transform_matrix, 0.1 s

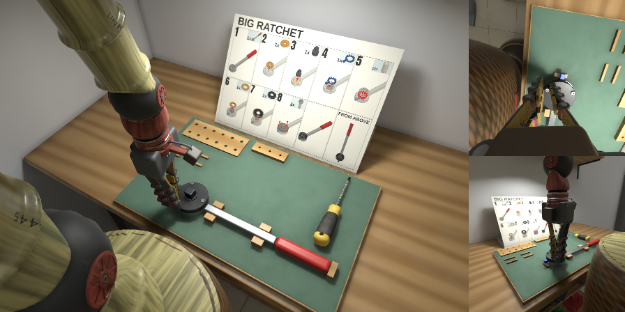R 294 98 67, -1 -1 -100, 99 15 -1, 14. Camera 18 -244 654, 56 35 -75, 47 -88 -6
matrix: -0.147 0.989 -0.008 0.294 0.989 0.147 -0.008 0.098 -0.007 -0.009 -1.000 0.067; gripper: 0.014

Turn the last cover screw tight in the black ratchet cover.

matrix: -0.630 0.777 -0.007 0.291 0.777 0.630 -0.002 0.097 0.003 -0.006 -1.000 0.067
